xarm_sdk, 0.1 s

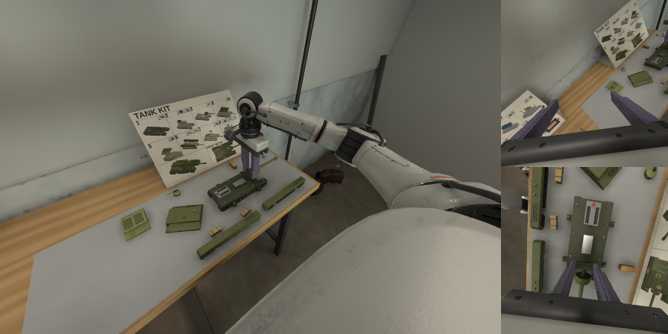R 521 -321 69, 0 0 -100, 100 5 0, 41. L 466 295 351, 71 -23 -66, -50 -83 -25, 128. Base. Camera 138 -49 512, 61 -43 -67, -58 -81 0
right.set_servo_cartesian([521.1, -321.0, 68.6, 179.9, -0.2, 92.7])
right.set_gripper_position(272)
left.set_servo_cartesian([466.0, 295.2, 351.5, -159.2, -44.9, -46.2])
left.set_gripper_position(850)
base.move(0.0, 0.0, 0.0)

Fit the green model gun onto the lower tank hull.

right.set_servo_cartesian([521.1, -321.0, 65.5, 179.9, -0.2, 92.7])
right.set_gripper_position(248)
base.move(0.1, 0.0, 0.0)
